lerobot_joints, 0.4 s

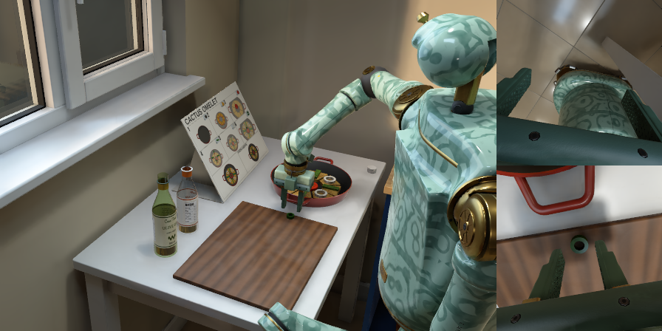R joints 59 85 -88 112 90 -68 -20, 326 -449 815, 0 -1 -100, -94 34 0, 38. L joints 7 -2 -12 97 40 -122 53, 377 165 710, 0 0 -100, 0 -100 0, 110. Torso joints 338. Base. Camera 442 931 1662, 1 -89 -46, -100 -4 4
{"right_j1.pos": 58.8, "right_j2.pos": 85.2, "right_j3.pos": -88.2, "right_j4.pos": 111.7, "right_j5.pos": 90.0, "right_j6.pos": -68.2, "right_j7.pos": -19.7, "right_grip.pos": 35, "left_j1.pos": 7.2, "left_j2.pos": -2.2, "left_j3.pos": -11.8, "left_j4.pos": 97.4, "left_j5.pos": 39.7, "left_j6.pos": -121.6, "left_j7.pos": 53.3, "left_grip.pos": 100, "t1.pos": 337.5, "forward.pos": 0.0, "left.pos": 0.0, "turn_left.pos": 0.0}

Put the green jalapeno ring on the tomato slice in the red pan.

{"right_j1.pos": 56.4, "right_j2.pos": 82.3, "right_j3.pos": -89.3, "right_j4.pos": 108.3, "right_j5.pos": 86.7, "right_j6.pos": -64.1, "right_j7.pos": -20.9, "right_grip.pos": 35, "left_j1.pos": 7.2, "left_j2.pos": -2.2, "left_j3.pos": -11.8, "left_j4.pos": 97.4, "left_j5.pos": 39.7, "left_j6.pos": -121.6, "left_j7.pos": 53.3, "left_grip.pos": 100, "t1.pos": 337.5, "forward.pos": 0.1, "left.pos": 0.1, "turn_left.pos": 0.0}
